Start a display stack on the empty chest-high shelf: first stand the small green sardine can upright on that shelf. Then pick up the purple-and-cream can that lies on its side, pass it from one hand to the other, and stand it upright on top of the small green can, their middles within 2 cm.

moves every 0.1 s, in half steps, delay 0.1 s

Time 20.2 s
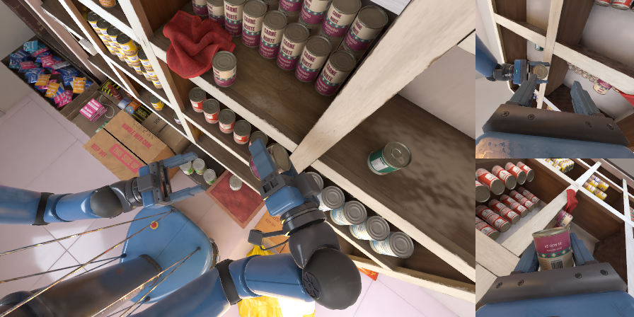C572 R518598288472527592428431498057e497653220 L479620282594477526474503596068e356671266

R578454443499516467500 L475514493
R579454446501516468500 L490508498
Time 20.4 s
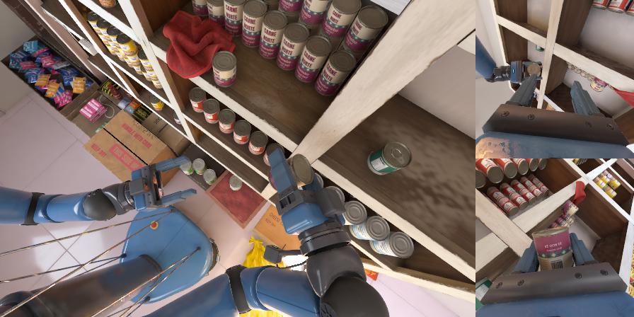C572 R527593281481530593419441503057e504649217 L475622281594477526474503596068e349670266

R582456454502516466500
R584460463500516465500
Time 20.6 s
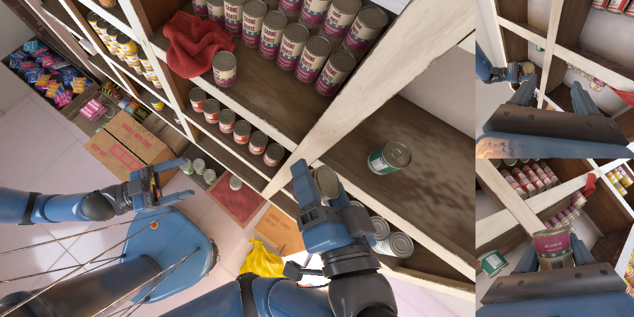C572 R536588275491531595412452507057e510644214 L474623281594477526474503596068e347670266

R588468485500516465500 L500498500
R593478509499516467500
